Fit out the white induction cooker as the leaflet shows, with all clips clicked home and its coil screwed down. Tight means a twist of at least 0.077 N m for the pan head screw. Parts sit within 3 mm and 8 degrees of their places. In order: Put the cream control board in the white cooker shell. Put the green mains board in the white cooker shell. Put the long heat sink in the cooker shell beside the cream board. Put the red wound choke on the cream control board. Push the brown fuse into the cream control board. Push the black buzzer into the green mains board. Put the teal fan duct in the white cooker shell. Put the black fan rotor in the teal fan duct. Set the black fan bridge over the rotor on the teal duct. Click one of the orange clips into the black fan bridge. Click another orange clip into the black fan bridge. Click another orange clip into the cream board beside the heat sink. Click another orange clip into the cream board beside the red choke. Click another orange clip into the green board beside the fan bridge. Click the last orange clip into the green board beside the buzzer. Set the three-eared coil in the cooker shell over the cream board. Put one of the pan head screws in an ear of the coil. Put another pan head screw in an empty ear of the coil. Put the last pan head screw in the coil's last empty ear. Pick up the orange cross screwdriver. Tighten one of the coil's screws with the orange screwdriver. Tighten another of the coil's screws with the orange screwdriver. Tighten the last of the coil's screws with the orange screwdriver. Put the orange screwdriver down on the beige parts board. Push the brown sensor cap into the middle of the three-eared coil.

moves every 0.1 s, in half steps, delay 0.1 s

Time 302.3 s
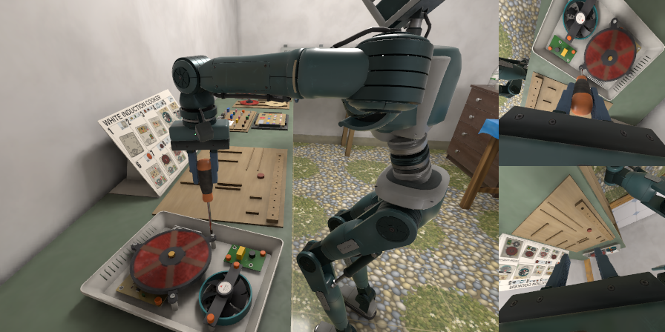C528 R544566522459570441582500443047e640531565 L477571367499600500401499484029e543513333

L502500500500382500500
L502500502500384500500
L502500502500382500500
L502500502500382500500e504484504
L502500502500382500500
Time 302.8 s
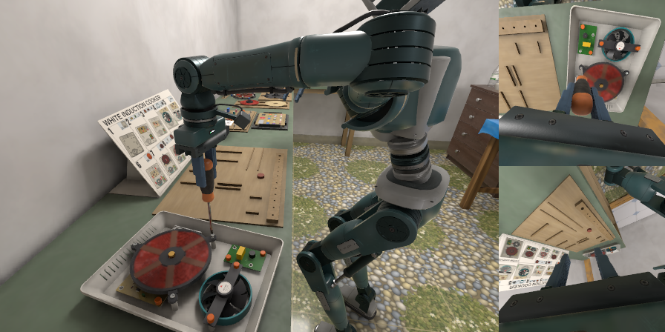C528 R544566523459570441582500443047e640531565 L477572367499600500467499406029e544508335

L502500502500382500500
L502500502500382500500
L500498502500382500500e499478510
L498498502500382500500
L498500502500382498500
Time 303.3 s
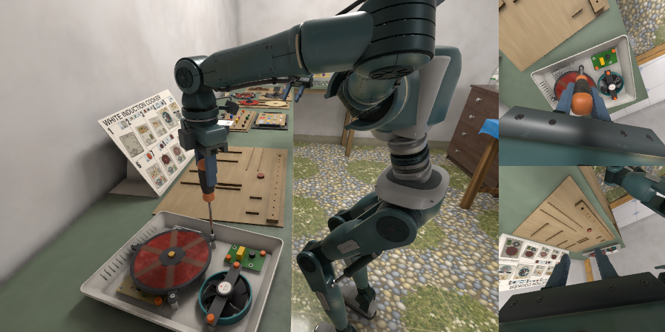C528 R544566523459570441582500443047e640531565 L477571368499600500568500426029e544502337

L500500500500390500500
L500500500500430500500
L500502502500474500500
L500510500
L500516500
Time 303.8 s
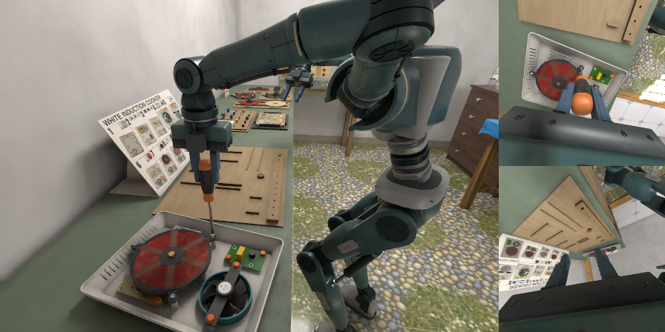C528 R544566523459570441582500443047e640531565 L477572368500600500598500481029e543497340

L500512500500500500500
hold
hold
L502508498500548500500e501520490
L502508498500596500500e503532484
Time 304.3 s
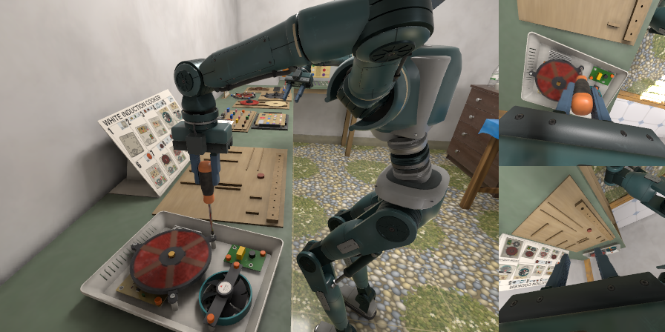C528 R544566523459570441582500443047e640531565 L477573368499600500598501478029e543497340

L502508498500620500500
L500508498500622500500
L500508498500622500500
L500508498500622500500
L500508496500622500500e499528488
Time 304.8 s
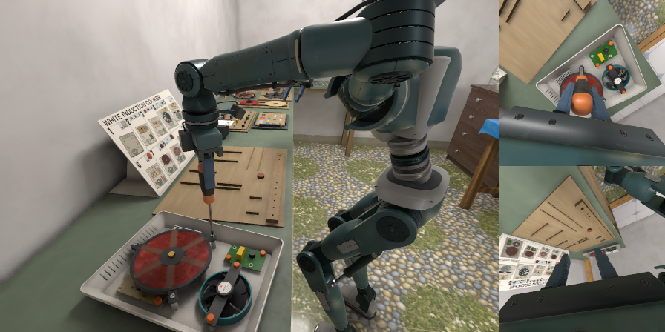C528 R544566523459570441582500443047e640531565 L477573368499600500529500404029e544504337

L498508496500622500500e499528488
L498508498500622500500e497524492
L498506498498622500500e497520494
L498506498498620500500
L496506498500622500500
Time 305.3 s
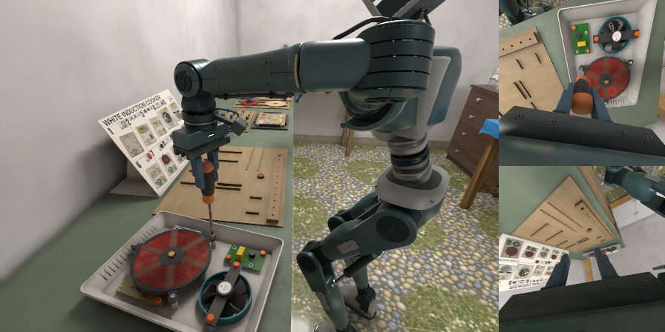C528 R544566523459570441582500443047e640531565 L477573367499600500429499430029e543510334

L496506498500622500500
L498506498500620502500e499520494
L498506500500622502500
L496506500500622502500
L496506502498620500500
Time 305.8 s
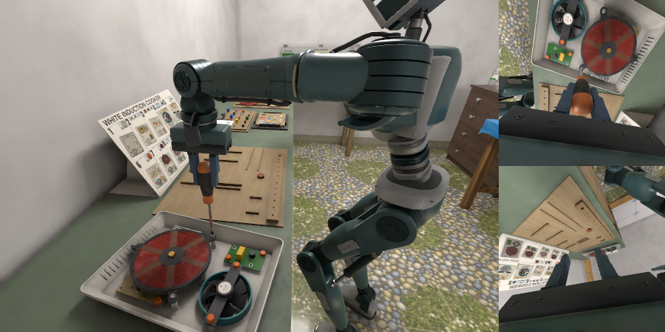C528 R544566523459570441582500443047e640531565 L477573367499600501405499530029e543514333

L496506502498622500500e496518496
L498504500500620502500
L498504500500622502500
L498504502500622502500
L498504502500612500500e498512498
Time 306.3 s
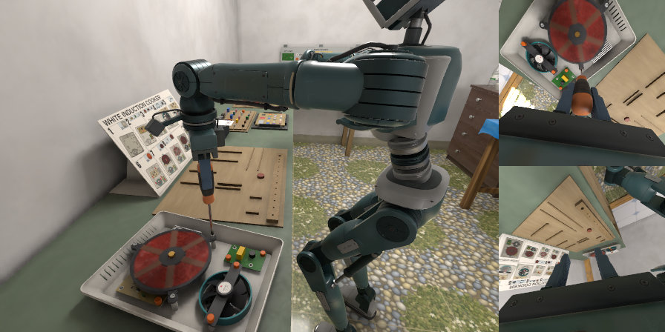C528 R544566523459570441582500443047e640531565 L477573368500600500482500598029e542517332

L500504500500574500500
L500504500
hold
hold
L498496500
L500488500
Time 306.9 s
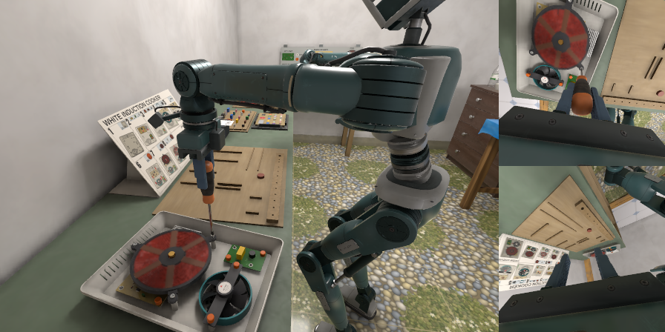C528 R544566523459570441582500443047e640531565 L477573368500600500524500597029e542519332

L500488500
L500494500500494502500
L498500498500454500500
L498500498500410500500
L500500498500388500500e504494500
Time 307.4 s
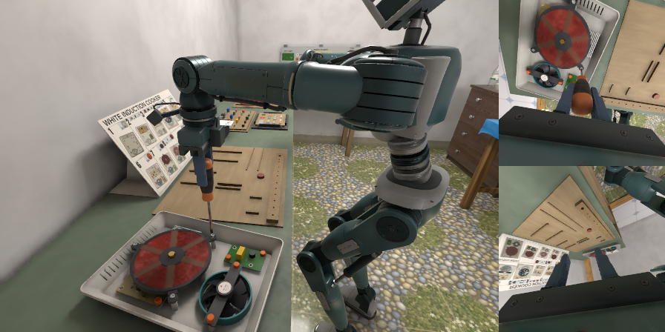C528 R544566523459570441582500443047e640531565 L476572368500600500512500599029e542518332

L502500498500384500500
L500500498500382500500
L500500498500382500500
L502498498500382500500e504488502
L502500498500382500500
